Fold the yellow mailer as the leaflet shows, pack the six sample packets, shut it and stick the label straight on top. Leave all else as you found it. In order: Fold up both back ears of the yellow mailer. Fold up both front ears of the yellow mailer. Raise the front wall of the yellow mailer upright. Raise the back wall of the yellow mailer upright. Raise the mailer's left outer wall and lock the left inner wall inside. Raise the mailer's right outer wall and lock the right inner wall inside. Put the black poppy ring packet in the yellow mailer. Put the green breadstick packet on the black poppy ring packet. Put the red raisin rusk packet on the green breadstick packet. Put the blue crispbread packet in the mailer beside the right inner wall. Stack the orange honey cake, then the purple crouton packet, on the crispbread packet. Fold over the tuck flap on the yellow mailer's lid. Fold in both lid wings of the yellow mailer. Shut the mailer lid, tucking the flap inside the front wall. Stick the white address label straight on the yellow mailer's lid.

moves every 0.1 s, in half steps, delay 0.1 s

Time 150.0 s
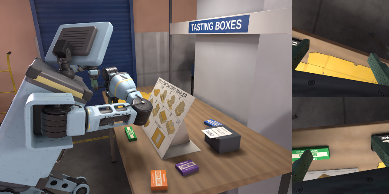C518 R450602509500600500457500590110e491578451 L410584571500600499457501591110e347564601

hold
R500496500 L500496500
R500486500e497490500 L500486500e503490500
R500474500e496476498 L500474500e500476500
R500464500e496462496 L500464500e496464498
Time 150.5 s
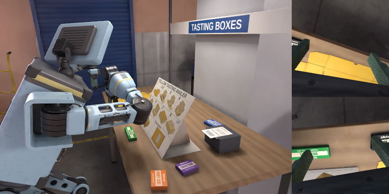C518 R450600509500600500457500590110e491577451 L410583571500600499458501591110e348563601

R500454500e494454497 L499454499501500499500e499458499
R500444500501500499500e494448500 L500444500e501452499
R500450500e494454500 L500448500e501454499
R500460500e496460498 L500460500e499462499
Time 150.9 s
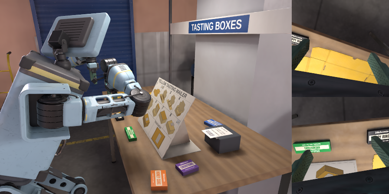C518 R450589509501600500457500590110e490568451 L409571571501600500457500591110e348554601

R500464500e494464497 L500466500e499466499
R500460500e494462497 L500462500e499462499
R500462500e494462497 L500462500e497464497
R500466500e494464497 L499464499e497466497
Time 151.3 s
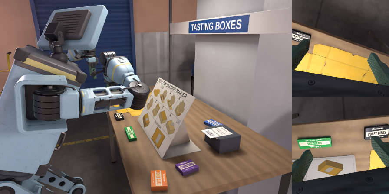C518 R450580509500600500457500590110e489559450 L409563571501600500457500591110e347546601

R500470500e493466496 L500468500e497470497
R500464500e492460494 L500464500e497466497
R500458500e490454493 L500460500e496460496
R500454500e490452493 L500454500501500499500e496454496
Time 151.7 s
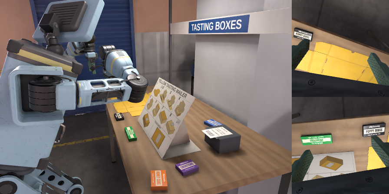C518 R450572509501600500457500590110e487551449 L409555571501600500458500591110e347538600

R500458500501500499500e489452491 L500456500e496458496
R499458499e488454490 L500458500e496458496
R500460500500500500500e485454490 L500460500e496458496
R500466500e483458488 L500466500499500501500e496462493
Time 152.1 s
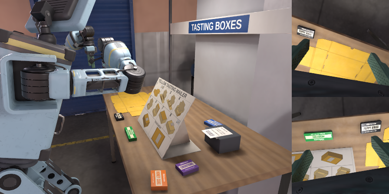C518 R450563509501600501457500590110e485541447 L409545571501600501458500591110e346528599

R500478500499500501500e482466484 L501476501e493466493
R500492500499500501500e488486490 L501490501499500501500e495478494
R501504499499500501500e494504497 L503502500
hold
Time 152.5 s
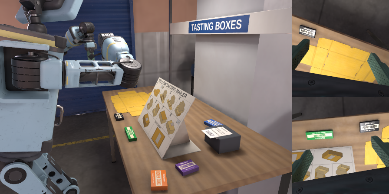C518 R450559509500600500457500590110e482533445 L409542571500600499458501591110e345521598

hold
hold
hold
L515494472
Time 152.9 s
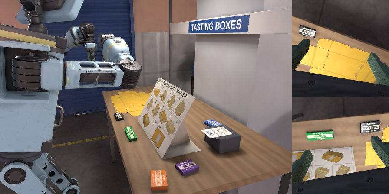C518 R450560508500600500457500590110e482535445 L410542571500600499458501591110e345521598

L533490444e568494505
L544488436e582486502
L544488445e572476498
L526492467500500500500e542482498
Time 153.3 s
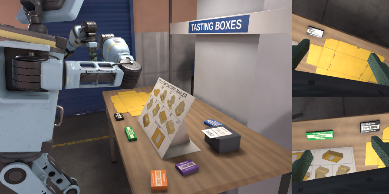C518 R450560508500600500457500590110e482535445 L417540561500600499458501591110e357520599

R499498501 L509496489e513490499
hold
hold
hold
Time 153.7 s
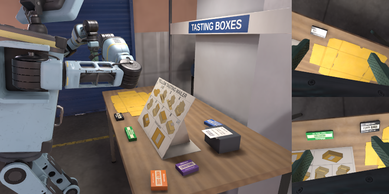C518 R450559509500600500457500590110e482535445 L419540558500600500458500591110e362518599

B500501500
B501503500
B501506499
B502509499
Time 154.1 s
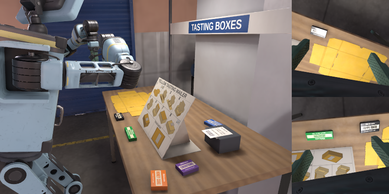C518 R450559509500600500457500590110e482535445 L419540558500600500458500591110e362518599

B502511498
B503513498
B503516498
B504518498
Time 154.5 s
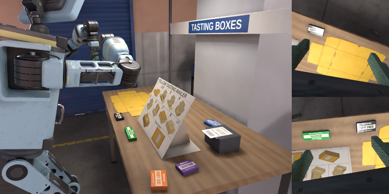C518 R449559514500600500457500590110e480535449 L418540563500600500458501591110e361518604

B504520498
B505522497
B505525497
B505527497
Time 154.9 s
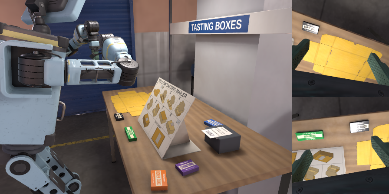C518 R447559522500600500458500591110e478535457 L417540572500600500459501591110e360518612

B506528496
B506529496
B507531496
B507533496
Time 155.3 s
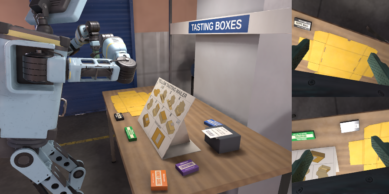C518 R445559534500600500459500591110e475535468 L415540584500600499460501592110e359518625

B507535495
B507536495
B508537496
B508538496
